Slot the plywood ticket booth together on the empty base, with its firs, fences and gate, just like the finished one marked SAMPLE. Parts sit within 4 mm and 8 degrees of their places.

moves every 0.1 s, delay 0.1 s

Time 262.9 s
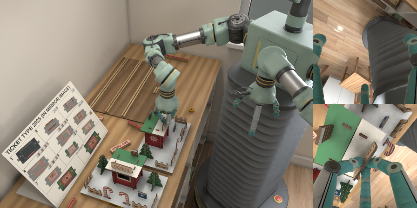C542 R517728473501600501594500466005t500487646i507506645m493506645e505679541 L592687440500600500435500576142t500582647i571459647m429459647e623640378

Ri506502501m493503501
Ri505502502
Rt500499501
R502496501i502501501m498500501
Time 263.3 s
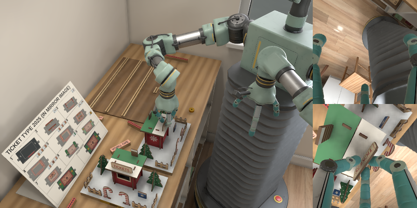C542 R517728473501600501594500466016t500483646i513508645m487509646e505679541 L592687440500600500435500576142t500582647i571459647m429459647e623640378

R502491501
R502481501
R502470501i501500500
R506461504t500492500i508504500m493504500
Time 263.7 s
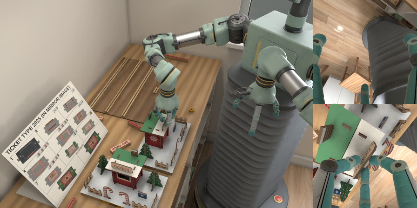C542 R517726474501600501594500466019t500482647i515509646m485509647e505678541 L592687440500600500435500576142t500582647i571459647m429459647e623640378

R511455510t500485500i514508500m487508500
R519453517m488507500
R526453524e496471510
R530459527e497474511
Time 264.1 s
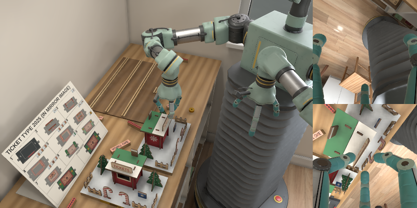C542 R519713476501600501594500466044t500470647i526515646m475515647e503670542 L592687439500600500435500576142t500582647i571459647m429459647e623640379

R530468526
R523479520
hold
R506495505
